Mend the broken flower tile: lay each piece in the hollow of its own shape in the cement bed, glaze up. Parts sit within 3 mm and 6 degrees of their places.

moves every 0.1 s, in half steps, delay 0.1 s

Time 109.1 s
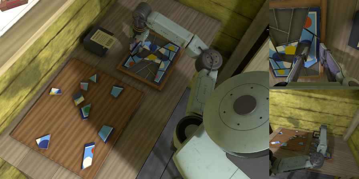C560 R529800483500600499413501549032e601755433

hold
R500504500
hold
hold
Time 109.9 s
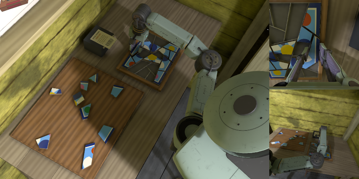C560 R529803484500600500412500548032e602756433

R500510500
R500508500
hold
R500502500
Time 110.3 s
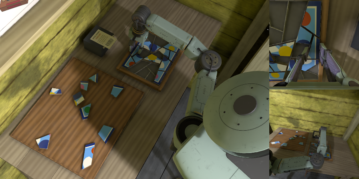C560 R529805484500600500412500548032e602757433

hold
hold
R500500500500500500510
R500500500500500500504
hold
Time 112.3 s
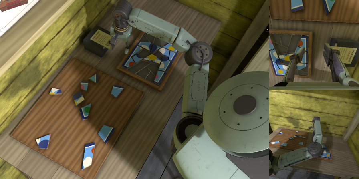C560 R501783464500600500409500542060e581741433

R392496426500492500500
R392500426499492502500
R389502423499492502500
R392504426500492500500
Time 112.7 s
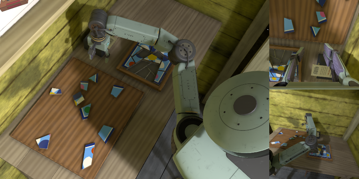C560 R478782448500600500407500536060e562740432

R391506423500492500500
R391510423499492502500
R396518428501492503500
R397526430501492503500
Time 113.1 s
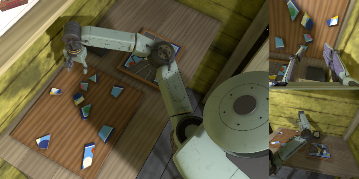C560 R454783432501600500405501531060e540741426

R403544435499492502500
R420558446499494502500
R450564465
R479556487
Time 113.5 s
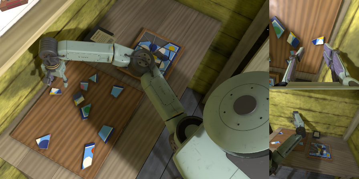C560 R435793418501600500403501526060e524746418

R494544498
R500530500
R502520501
R501512503
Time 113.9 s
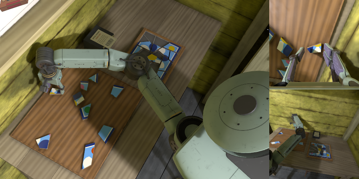C560 R434802418500600500403500526060e524750420

R499508502
R500506500
hold
hold
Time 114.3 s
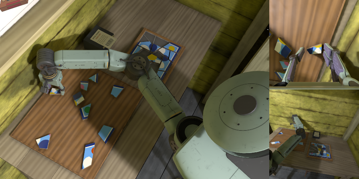C560 R434804418500600500403500526060e524751420

hold
R499506502
R500514500
R500516500
R500510500
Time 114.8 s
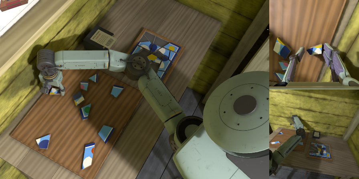C560 R434805418500600500403500526060e524752420

R500506500
R500506500
hold
hold
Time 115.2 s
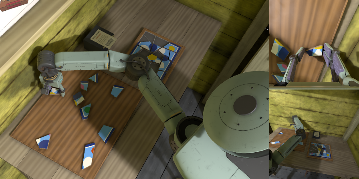C560 R434807418500600500403500526060e524752420

R500500500500500500487
hold
hold
hold
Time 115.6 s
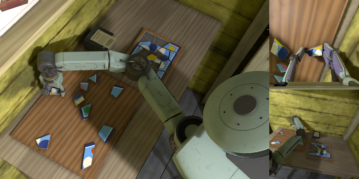C560 R434807418500600500403500526053e524752420

hold
hold
hold
hold
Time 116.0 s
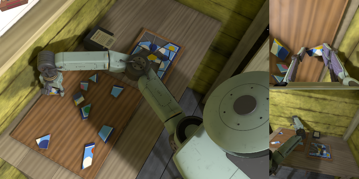C560 R434807418500600500403500526052e524752420

R500492500
R502482501
R509472504
R522468511500502500500
R550466525500508500500
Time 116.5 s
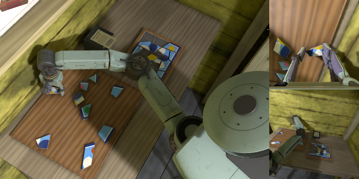C560 R435803418500600500403500526052e526750421

R579470539501512498500
R602478548500516500500
R615486553498518499500
R623494558499518497500
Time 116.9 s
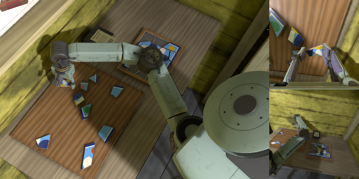C560 R453797427499600501406499535052e546746430

R626498562499518497500
R625500559498518499500
R621498558498520499500
R623500558499520497500
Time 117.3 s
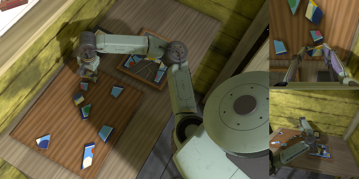C560 R479797439499600500412499547052e572745434

R622500560499518497500
R622500560501518498500
R621500558501518498500
R625500559500518500500
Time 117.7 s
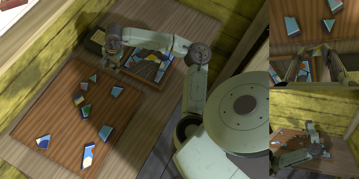C560 R505797452500600500419500559052e596745432

R623500558498518499500
R623500558499520497500
R621502558501520498500
R618504556500518500500
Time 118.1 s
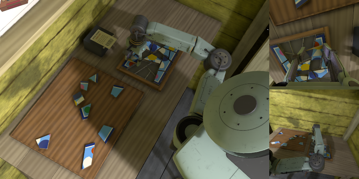C560 R531796465500600500428500570052e614747426

R612504554500516500500
R590508545501512498500
R565510531501510498500
R540512518501506498500
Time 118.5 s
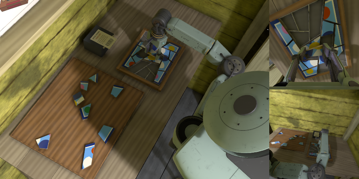C560 R553798475500600500436500577052e624749420

R523512512501504498500
R510512506
R503512503
R500508500
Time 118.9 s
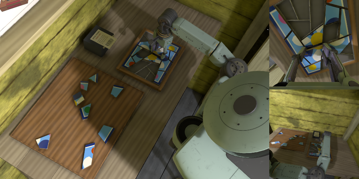C560 R557800477500600500438500579052e626750420

R500504500
R500502500
hold
hold
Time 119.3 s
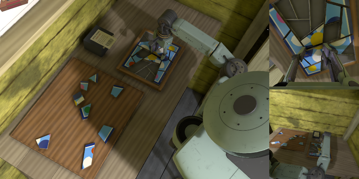C560 R557802477500600500438500579052e626750420

hold
R500506500
R500510500
R500510500
R500508500
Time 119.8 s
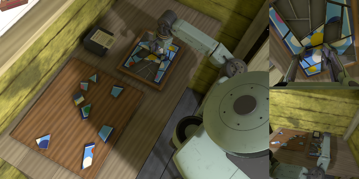C560 R557803477501600500438500579052e626751420

hold
hold
hold
R500500500500500500510
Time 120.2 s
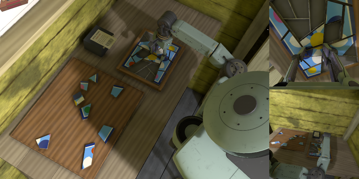C560 R557804477500600500438500579052e626752420

R500500500500500500505
hold
hold
hold
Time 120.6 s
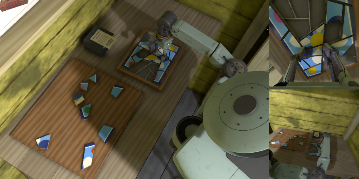C560 R557804477500600500438500579057e626752420

hold
R500492500
R499484497
R491478490
R478476480500502500507
R457478461
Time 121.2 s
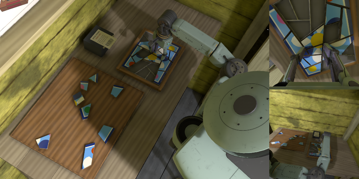C560 R556800476500600500439500579057e625749420

R437482442500504500500
R419488424500504500500
R406494412499504502500
R403498409499504502500
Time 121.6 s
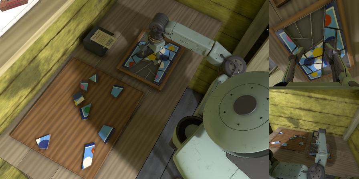C560 R542797463500600500441500580064e620746422

R405500410498506499500
R403500409498506499500
R405500410499504502500
R403500409499504502500
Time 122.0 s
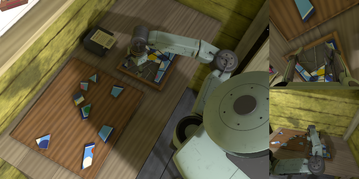C560 R521797443501600500444500583064e607741427

R406498412499504502500
R403500409499504502500
R403500409499506502500e398508523
R401500408e389512520
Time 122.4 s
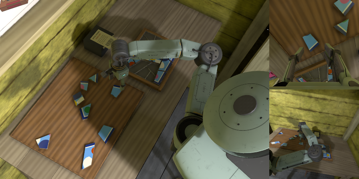C560 R501797423500600501447500585064e587739432

R404500412500504500500e387498508
R405500410500506500500e386486495
R402500406499506502500
R402500411499504502500e380514486
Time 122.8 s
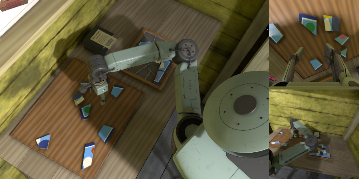C560 R480797404501600501450500587064e562737431

R406498412499504502500e380526482
R405502410499506502500
R404502412
R402500411499504502500
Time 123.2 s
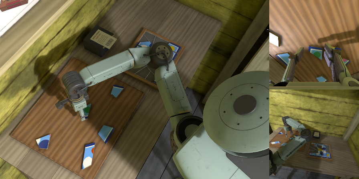C560 R459797384501600500453500588064e536740424

R406502412499506502500
R409506416
R415510422501504503500
R432514438
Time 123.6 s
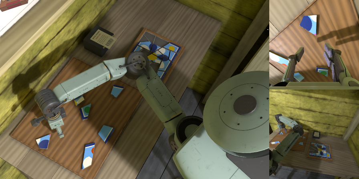C560 R439798365501600500456501590064e515741409

R453516457499502502500
R471518475
R483518489
R493514497
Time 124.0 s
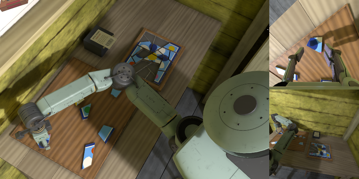C560 R430801356501600500457501590064e507744402

R498510499
R500508500
R500506500
hold
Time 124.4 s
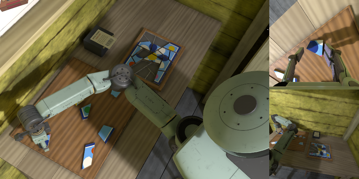C560 R430803356500600500457500590064e507745402

hold
hold
R502508501
R502514501
R499516502
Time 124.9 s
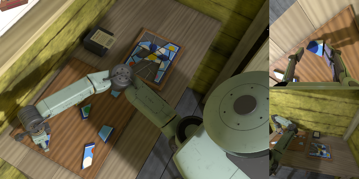C560 R430805356500600500457500590064e507745403

R499512502
R500508500
hold
hold
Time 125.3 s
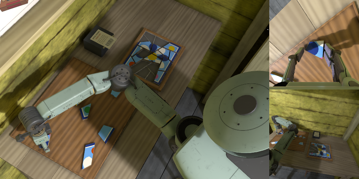C560 R430807356500600500457500590064e507746403

R500500500500500500487
hold
hold
hold
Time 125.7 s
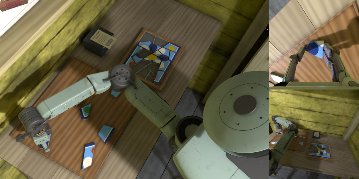C560 R430807356500600500457500590057e507746403

hold
hold
hold
hold
R500492500
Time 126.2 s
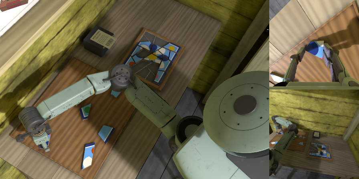C560 R430807356500600500457500590057e507746403

R502484501500502500500
R508474507500506500500
R519466516500512500500
R545466538500526500500
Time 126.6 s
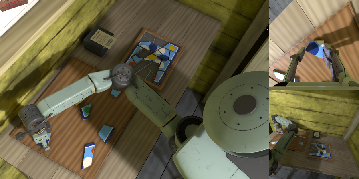C560 R432802358500600500462500592057e509743404

R570470561500540500500
R591478578500550500500
R601488586499556497500e604494574
R607494588499560497500e609512572
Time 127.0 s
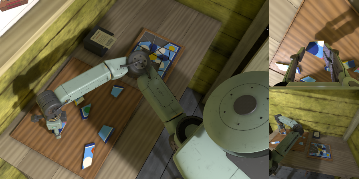C560 R449797373499600500495500600057e528738418

R608498591499560497500e617506562
R606498590501560498500
R606498590501562498500
R608502591499562497500
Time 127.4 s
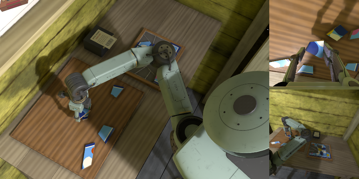C560 R472796392499600500539500592057e555737430

R608502591499560497500e628524526
R608500591499560497500e626532519
R607500593501562498500e628516502
R606500590501560498500
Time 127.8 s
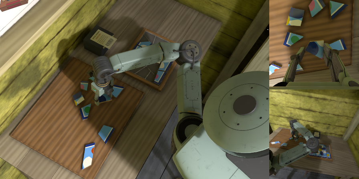C560 R495797412499600500575501566057e583741433

R608500591501560498500
R608500591501560498500
R608500591501562498500
R606500590500560500500
